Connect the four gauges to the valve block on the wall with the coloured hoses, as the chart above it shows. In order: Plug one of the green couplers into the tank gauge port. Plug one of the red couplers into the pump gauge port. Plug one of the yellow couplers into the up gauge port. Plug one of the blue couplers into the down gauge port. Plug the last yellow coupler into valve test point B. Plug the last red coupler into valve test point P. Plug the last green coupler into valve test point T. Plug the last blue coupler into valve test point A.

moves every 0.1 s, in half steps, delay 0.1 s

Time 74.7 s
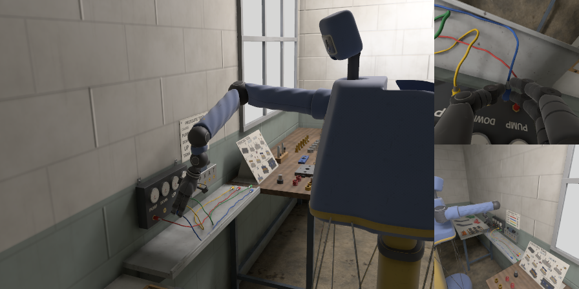C514 R449678655467594511473501404006t500486674i515515677m485516677e525559733

R473522535497512484500e494512494
R477518517499504491500
R486508504
hold
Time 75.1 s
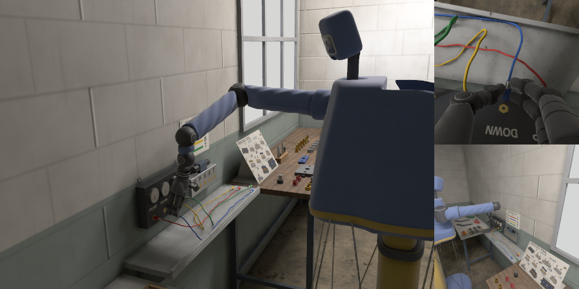C514 R444683662477597511465503406006t500486674i515515677m485516677e524561732

hold
hold
R488494504
R478494509
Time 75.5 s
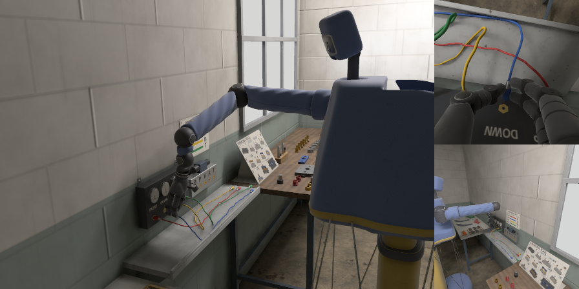C514 R443683662477597511465503406006t500486674i515515677m485516677e524561732

R480494508502502501500
R488496504
R490496503
R491496501
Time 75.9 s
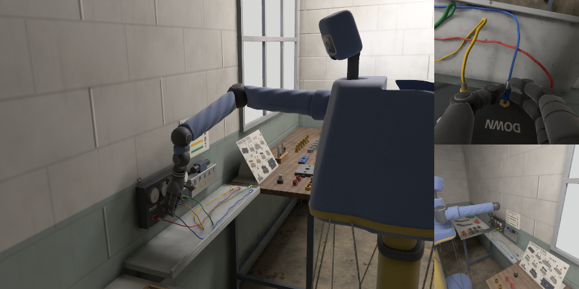C514 R439682664477597512464503407006t500486674i515515677m485516677e523561731

R490494503499500502500
R488494504
R485492505
R483490507
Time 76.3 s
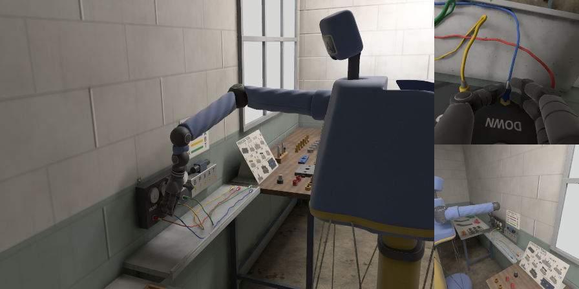C514 R439682665477597511465503406006t500487674i515515677m485516677e523561731

hold
R485492505
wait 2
R490492503
R496492501501500503500
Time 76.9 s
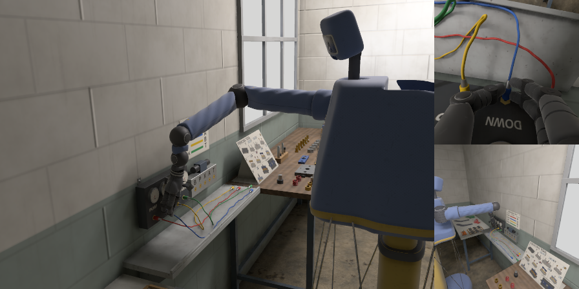C514 R438682665477597511465503406006t500487674i515515677m485516677e523561731

R498492499t500519491i500484493m500482493
R501492498t500504499i500496498m500495498
Rt500493503i500505501m500503501
R501496498503500503500t500491503i500506502m500505501
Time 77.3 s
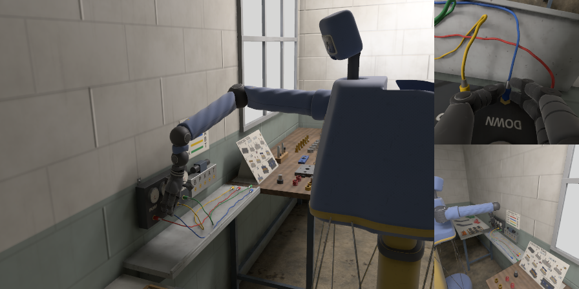C514 R438682665477597511465503406008t500486674i515515677m485516677e523561731

R502500494508500513500t500491502i500506501
R508504490513498524500t500496501i500503501
R508500490510498519500i500501500m500501500
Rt500501500
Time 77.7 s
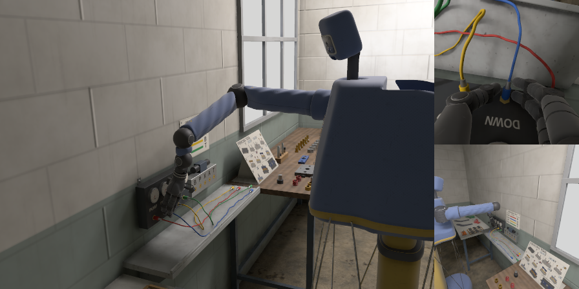C514 R439682664466593517465504406022t500477677i515521678m485521678e523561731

hold
R501500498
hold
hold
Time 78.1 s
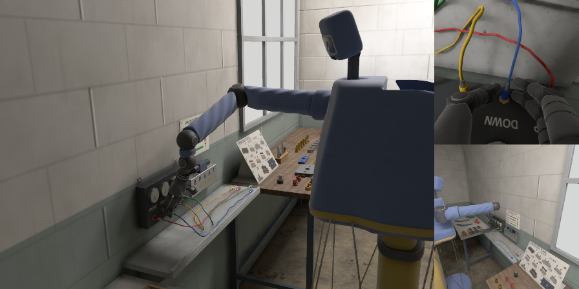C514 R439682664465592518465505406021t500478677i515521678m485521678e523561731

R501496498498502499500t500506500i500495500m500495500
R501496498497504497500e500500500
Rt500506500i500495500m500495500
Ri500494500m500498500
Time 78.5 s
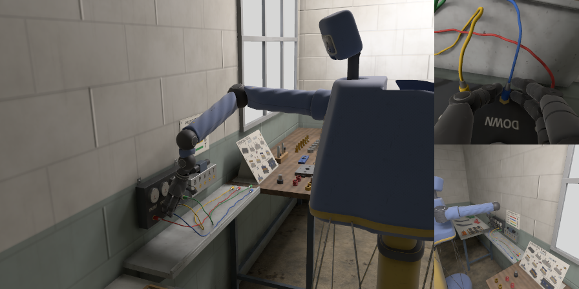C514 R439682664467593517464504407013t500482677i515518678m485518678e523560731

Rt500507497i500495498m500495498
Rt500520491i500486494m500485494
Rt500532483i500476489m500475489
Rt500535480i500473487m500472487
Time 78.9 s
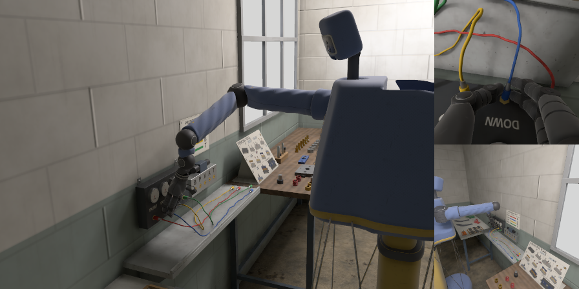C514 R439682664467593517464504407010t500484677i515516678m485516678e523560731

R501494498498498495500
R501494498494496492500
R499494497493496489500
R498494499495498490500
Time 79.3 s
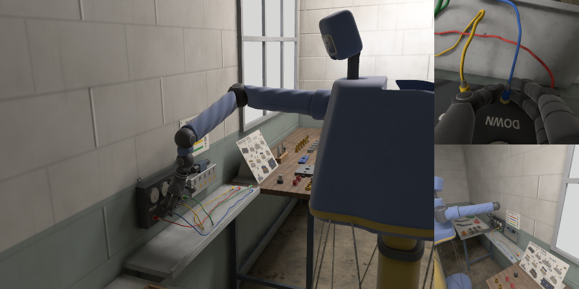C514 R439682664471595514465503406008t500485676i515515678m485516678e524560732

R496494501
R491496501
R488498504500500500500
R483498505
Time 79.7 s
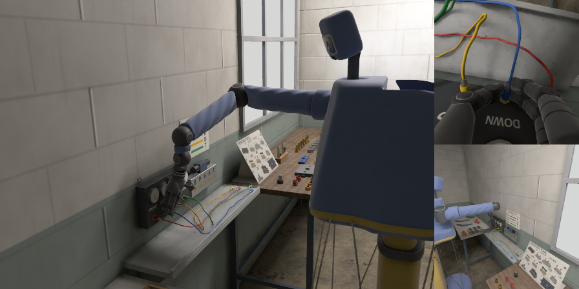C514 R439681664474596512466503406008t500485676i515515678m485516678e524560732

R481498506
R478498507
hold
hold
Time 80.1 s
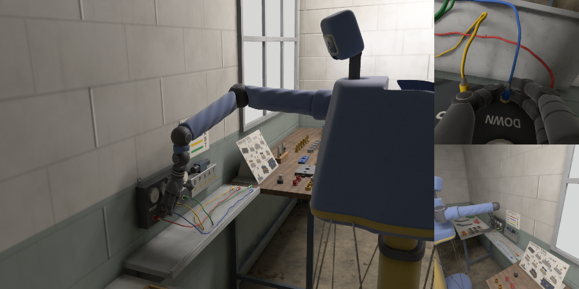C514 R437681665475596512466503406008t500485676i515515678m485516678e523561731

R486498504
hold
hold
R491498501
R497498497
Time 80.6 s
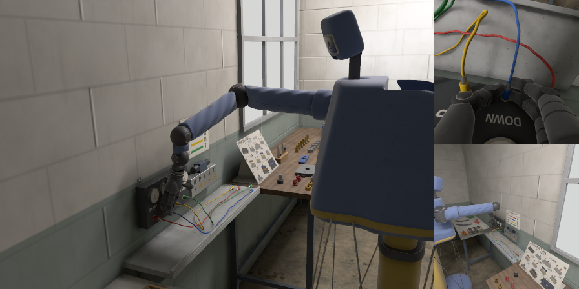C514 R437681665475596512466503406008t500485676i515515678m485516678e523561731

R501498496
R504498495
R504498495
hold
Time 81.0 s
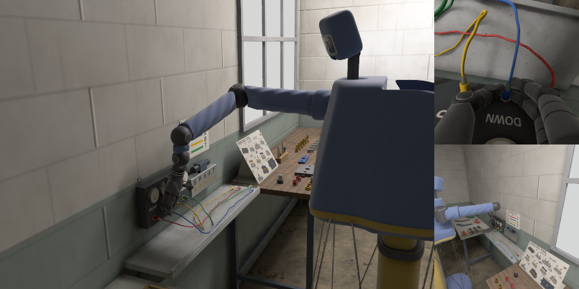C514 R437681665474596512466502406008t500485676i515515678m485516678e524561732

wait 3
Rt500530483i500477489m500476489
R502498494t500516492i500488495m500487495
Rt500499498i500501499m500500499
R504494495t500493500i500506500m500505500
R517482489t500493500i500507500m500506500e503492503
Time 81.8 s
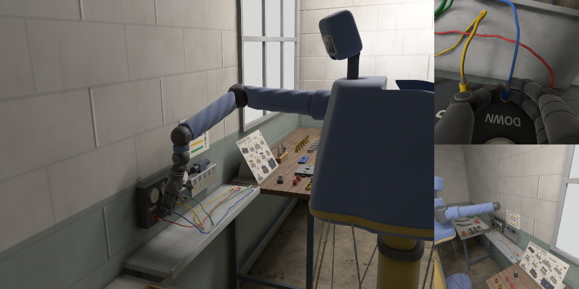C514 R437681665474596512466502406011t500482676i515516677m485516678e524561732

R533470484i500506501m500505501e509480510
R555460490499502502500t500498501i500502501m500502501e520476522
R571458502500504506500t500501500e538478543
R581470540499510515500t500501500i500499500m500499500e567488575
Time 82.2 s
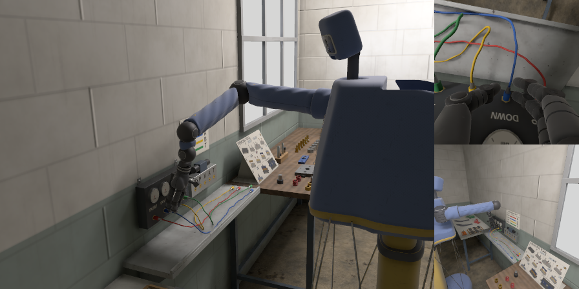C514 R448674663472595512465501407022t500477677i515522678m485522678e529555737

R583488576496516522500e591508596
R582504599495524526500e611522607
R573510605493530527500e617528601
R567514604491536526500e622540594
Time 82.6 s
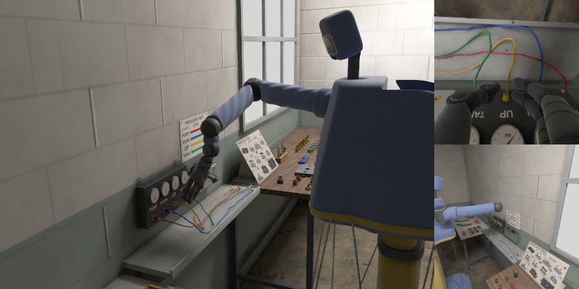C514 R465673683457589514450490414021t500477676i515521678m485521678e550557758

R565516604491538526500e627542585
R563518603492536529500e631546580
R562520605493536527500e638550572
R561518609490538522500e637542561
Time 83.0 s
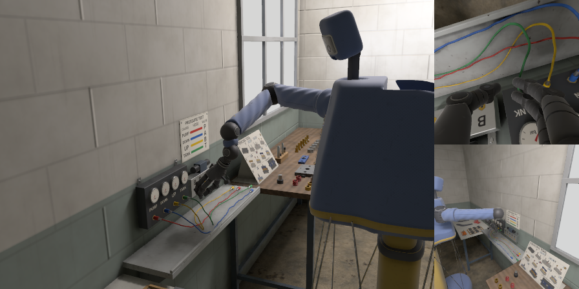C514 R478677707445580522432472432021t500477676i515521678m485521678e578566775

R561520609488536515500e636532548
R559520608487536508500e625524542
R555516609485538501500e608512530
R553516608480538495500e599506520
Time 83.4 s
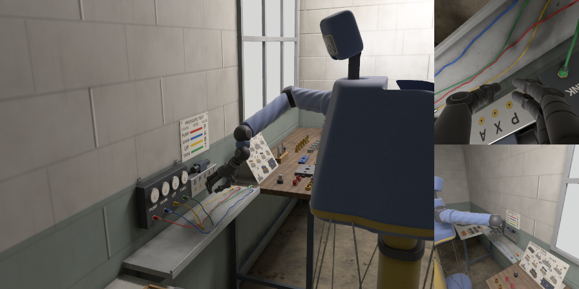C514 R491682731447580529418461457021t500477676i515521678m485521678e603571784

R553518608476538489500e587496518
R554520610473540482500e570496512
R551512614471540479500e558490510
R551518614470542477500
